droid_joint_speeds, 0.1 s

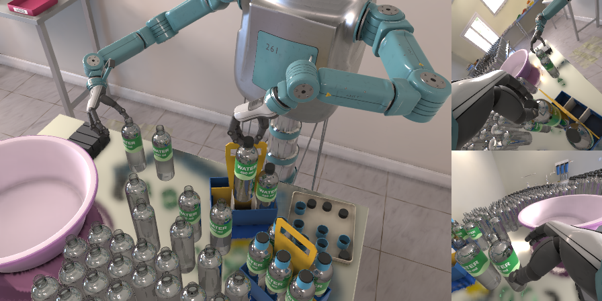R joints 21 52 -11 62 116 -62 -16, 486 -399 167, 0 82 -57, 100 0 0, 76, tips 16 1 124, 21 92 125, 4 92 125. L joints 90 37 -79 99 93 -62 -6, 477 73 334, 0 0 -100, -39 92 0, 20, tips 16 -26 124, 21 -61 125, 4 -62 125. Torso joints 442. Base. Camera 1123 385 1003, -61 -36 -71, -52 85 2

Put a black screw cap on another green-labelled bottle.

[0.00, 0.00, 0.00, 0.00, 0.00, 0.00, 0.00, 0.20, 0.000, 0.000, 0.000, 0.000, 0.000, 0.000, 0.000, 0.000, 0.000, 0.00, 0.00, 0.00, 0.00, 0.00, 0.00, 0.00, 0.94, 0.000, 0.000, 0.000, 0.000, 0.000, 0.000, 0.000, 0.000, 0.000, 0.000, 0.000, 0.000, 0.00]
